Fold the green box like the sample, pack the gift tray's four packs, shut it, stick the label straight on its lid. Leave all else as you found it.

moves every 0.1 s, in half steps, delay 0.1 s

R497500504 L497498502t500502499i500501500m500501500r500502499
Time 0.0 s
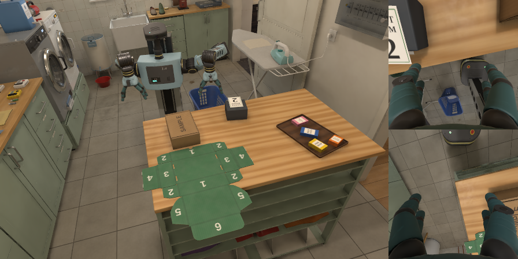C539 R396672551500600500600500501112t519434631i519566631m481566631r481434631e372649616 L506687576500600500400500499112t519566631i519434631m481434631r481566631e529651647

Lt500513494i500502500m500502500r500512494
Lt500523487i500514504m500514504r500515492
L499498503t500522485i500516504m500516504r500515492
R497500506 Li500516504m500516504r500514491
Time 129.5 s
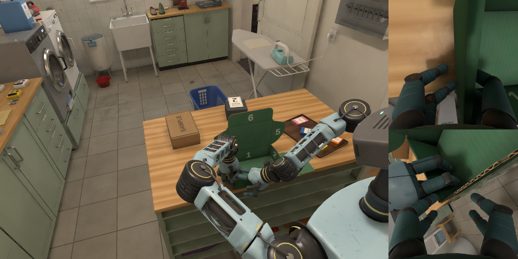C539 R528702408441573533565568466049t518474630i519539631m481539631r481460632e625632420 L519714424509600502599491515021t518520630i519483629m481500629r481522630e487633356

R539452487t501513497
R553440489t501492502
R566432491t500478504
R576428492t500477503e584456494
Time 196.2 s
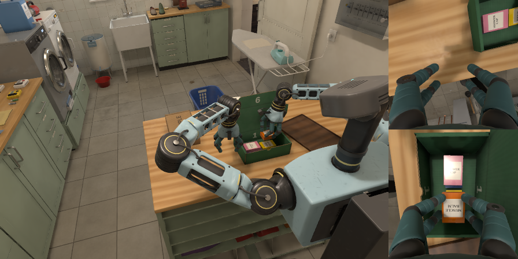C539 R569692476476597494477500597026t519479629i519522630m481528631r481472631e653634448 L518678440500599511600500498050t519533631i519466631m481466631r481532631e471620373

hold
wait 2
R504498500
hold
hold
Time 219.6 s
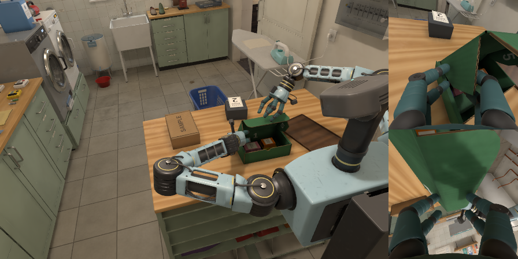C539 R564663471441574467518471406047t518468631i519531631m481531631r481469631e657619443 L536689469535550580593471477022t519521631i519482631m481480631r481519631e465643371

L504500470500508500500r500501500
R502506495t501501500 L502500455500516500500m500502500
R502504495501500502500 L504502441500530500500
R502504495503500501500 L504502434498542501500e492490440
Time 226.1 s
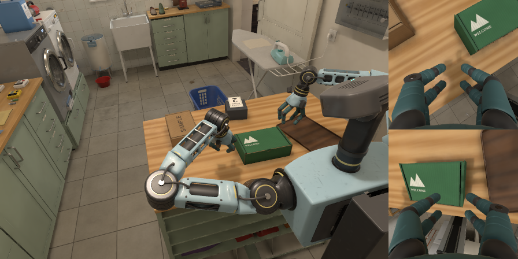C539 R591674476475597495595526518045t519470631i519531631m481530631r481469631e671622440 L513675438514590540594500467026t519521631i519479631m481479631r481521631e463637353

B497507496
B495512492
B493517489
B491522486
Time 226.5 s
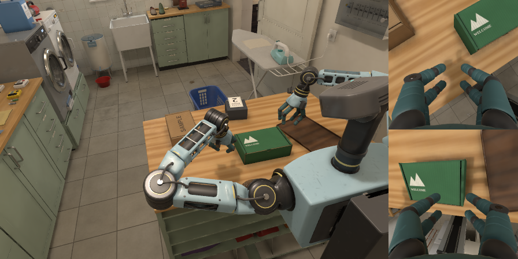C539 R590674474474597495595526516045t519470631i519531631m481530631r481469631e669622435 L512675437515591540594500465026t519521631i519479631m481479631r481521631e459637353

B489527483
B487532479
B485536477
B484540474
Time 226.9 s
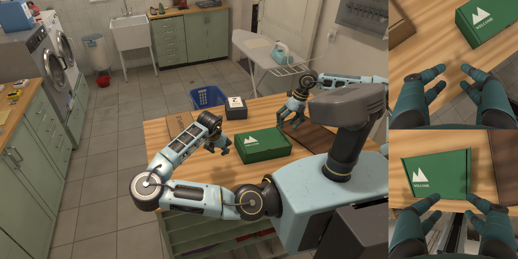C539 R586674466474597497596526510045t519470631i519531631m481530631r481469631e662622421 L506675434517591539592500460026t519521631i519479631m481479631r481521631e447637353

B483544472
B481548469
R499498498502500499500 B479552467
R498498497 B478555465
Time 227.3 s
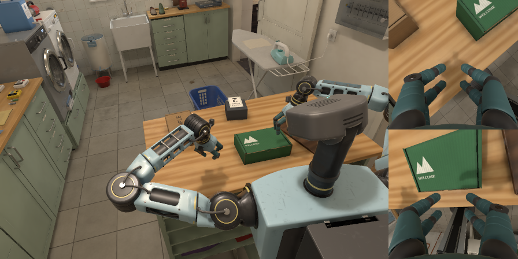C539 R580674455474597499597526503045t519470631i519531631m481530631r481469631e653622407 L497675430520591537588500453026t519521631i519479631m481479631r481521631e435637353

R498498497 B478558463
B477561461
B476563459
B475565458
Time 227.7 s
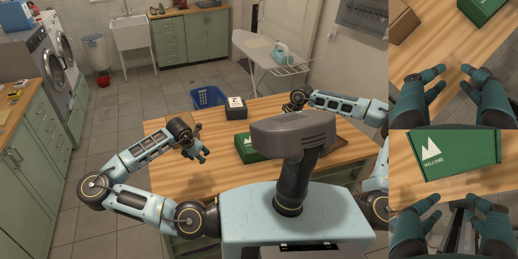C539 R567674439475597503596526491045t519470631i519531631m481530631r481469631e632621379 L482675424525591534582500442026t519521631i519479631m481479631r481521631e408637357

B475566458
B474567458
B474568457
B474569456
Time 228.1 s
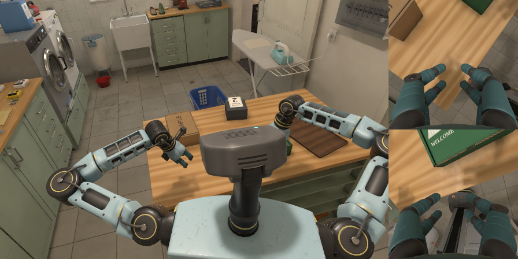C539 R553674424475597506594526478045t519470631i519531631m481530631r481469631e609621356 L467675420529591531573500432026t519521631i519479631m481479631r481521631e384637364

B474569456
B474568457
B474567457
B475565458
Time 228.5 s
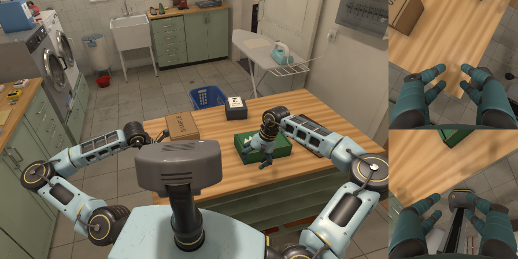C539 R536674411476597509590525466045t519470631i519531631m481530631r481469631e582621336 L450675419533590527563500423026t519521631i519479631m481479631r481521631e360637374

B476564459
B476562461
B477560462
B478557463
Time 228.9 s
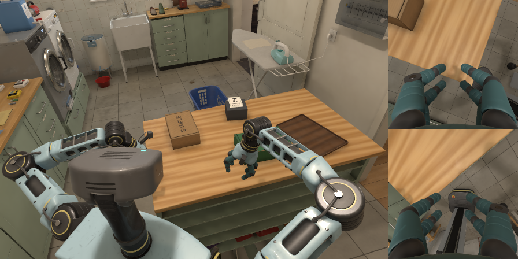C539 R521674402477597512586525456045t519470631i519531631m481530631r481469631e562621324 L436675419536591523555500416026t519521631i519479631m481479631r481521631e345637383

L501498497 B479553465
B480550468
B482547471
B483543473
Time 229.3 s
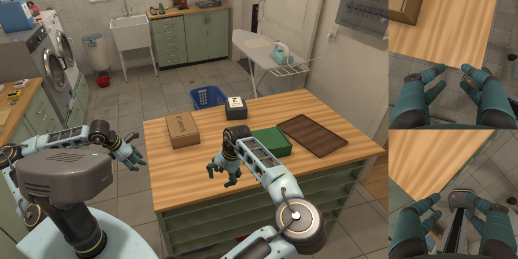C539 R504674394479597514580525446045t519470631i519531631m481530631r481469631e533621311 L422675421538590518544500410026t519521631i519479631m481479631r481521631e325637397

B485538475
B486534478
B488529481
B490524484
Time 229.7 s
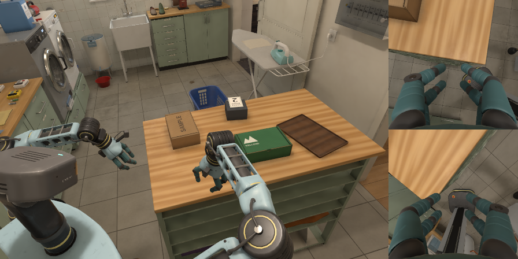C539 R494674391480597516577525441045t519470631i519531631m481530631r481469631e520621307 L414675423540590516538499408026t519521631i519479631m481479631r481521631e318637404

B492520487
B494515490
B496510494
hold
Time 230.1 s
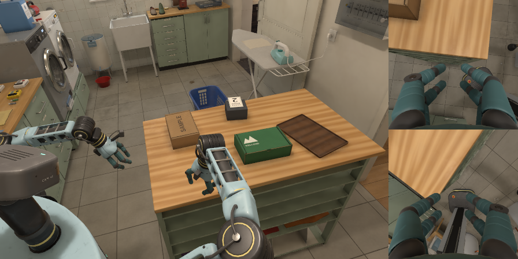C539 R487674389481597517574525438045t519470631i519531631m481530631r481469631e510621304 L409675425540590514534499406026t519521631i519479631m481479631r481521631e312637410

B499502499
B499503497
B499506495
B500510493
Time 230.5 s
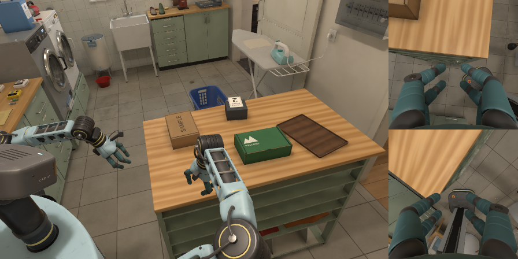C539 R487675388481597517574526437045t519470631i519531631m481530631r481469631e509621303 L409675425540591514534500406026t519521631i519479631m481479631r481521631e311637411

B500513491
B499516489
B498519488
B498522485
